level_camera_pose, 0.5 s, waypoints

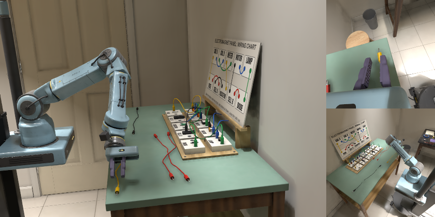R -178 450 955, 3 62 -79, -100 0 -4, 21. Base. Camera 1304, -1 25 97, 100 6 0
R456613489503562421400500496021 B500500500

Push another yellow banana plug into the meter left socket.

R453617485507558419400500492021
